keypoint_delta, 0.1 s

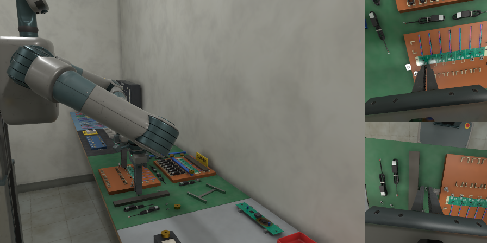R -178 539 1083, 0 100 0, -38 0 93, 13. L -285 527 1329, 0 100 0, 42 0 -91, 5. Base. Camera 565, 0 22 98, 100 -1 0

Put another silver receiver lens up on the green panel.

R500504499 L500504499500500505504500496 B500500500
